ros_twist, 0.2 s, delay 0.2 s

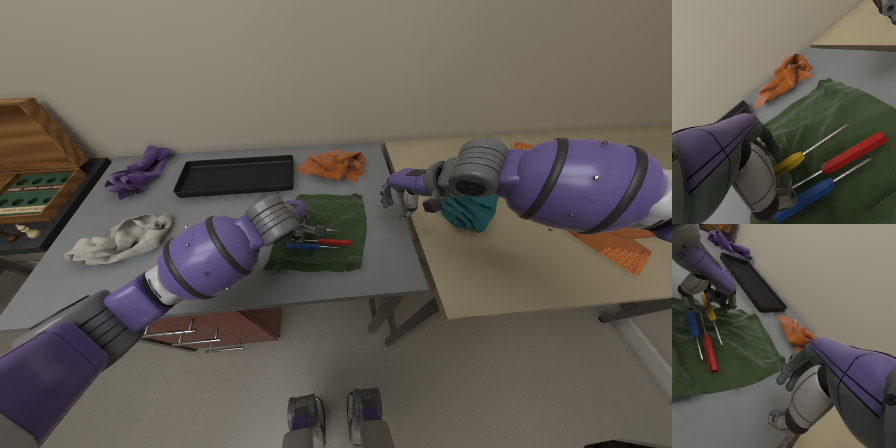R 476 -182 912, 0 0 -100, 87 50 0, 34, tips 15 22 124, 24 72 126, 6 71 125, -10 40 66. L 478 56 837, 0 0 -100, -99 11 0, 4, tips 18 -33 106, 18 -60 107, 7 -45 64, -10 -42 58. Base. Head -5 55. Camera 143 -6 1340, 57 -5 -82, -9 -100 0

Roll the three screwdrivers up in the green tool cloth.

right_twist: {linear: {x: 0.000, y: 0.000, z: 0.000}, angular: {x: 0.00, y: 0.00, z: 0.00}}
right_gripper: {position: 0.034}
right_thumb: {thumb_x: 0.000, thumb_y: 0.000, thumb_z: 0.000}
right_index: {index_x: 0.000, index_y: 0.000, index_z: 0.000}
right_middle: {middle_x: 0.000, middle_y: 0.000, middle_z: 0.000}
right_ring: {ring_x: 0.000, ring_y: 0.000, ring_z: 0.000}
left_twist: {linear: {x: 0.003, y: -0.006, z: -0.012}, angular: {x: 0.00, y: 0.00, z: 0.00}}
left_gripper: {position: 0.002}
left_thumb: {thumb_x: 0.000, thumb_y: 0.000, thumb_z: 0.000}
left_index: {index_x: 0.000, index_y: 0.000, index_z: 0.000}
left_middle: {middle_x: 0.000, middle_y: 0.000, middle_z: 0.000}
left_ring: {ring_x: 0.000, ring_y: 0.000, ring_z: 0.000}
cmd_vel: {linear: {x: 0.000, y: 0.000}, angular: {z: 0.00}}
head: {pan: 0.00, tilt: 0.00}
